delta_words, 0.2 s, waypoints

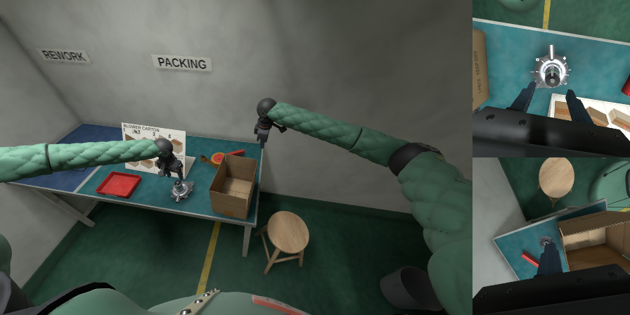R 132 583 639, 1 100 0, -27 0 -96, 0. L -323 723 552, 1 100 2, -97 0 26, 60. Base. Head 5 46. Camera 875, 0 72 69, 100 0 0

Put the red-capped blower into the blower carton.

R left 1 near 1 tipaway 0 L left 2 down 1 away 2 tipnear 1 B500500500
